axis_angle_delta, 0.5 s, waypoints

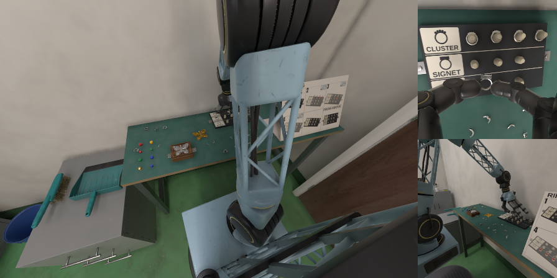R 604 -177 68, 15 -22 -96, -19 -96 20, 13, tips 0 -22 158, 30 117 164, 0 15 160, -30 111 167. Camera 13 177 625, 60 -22 -77, -35 -94 0

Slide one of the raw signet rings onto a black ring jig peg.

position: 1.5 0.9 0.1; rotation: 0.05 -0.12 0.99 5.5; gripper: 1.0; thumb: 0.0 0.2 0.0; index: 0.0 0.0 0.0; middle: 0.0 -0.2 -0.1; ring: 0.0 -0.1 0.1
